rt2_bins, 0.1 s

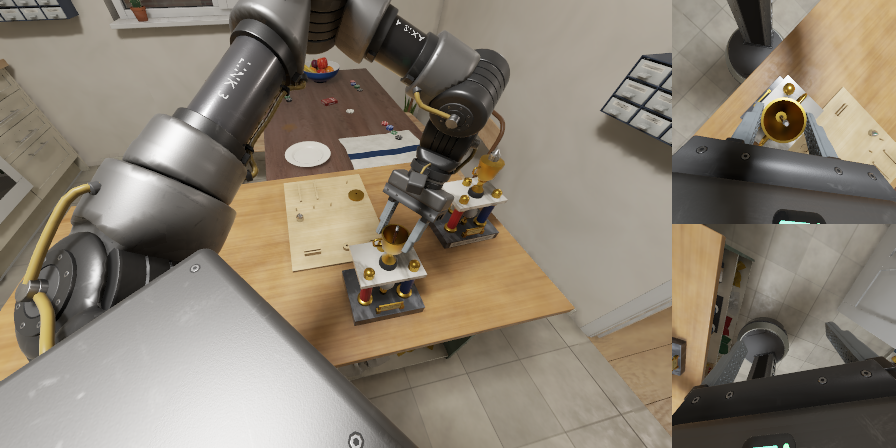R 527 -352 265, 0 0 -100, 0 -100 0, 110. L 433 176 242, -43 5 -90, 11 99 0, 55. Base. Head 41 48. Camera 110 51 639, 51 44 -74, 65 -76 0

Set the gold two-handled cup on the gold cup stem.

0 128 128 128 128 128 128 0 128 128 127 128 128 128 105 128 128 128 128 128
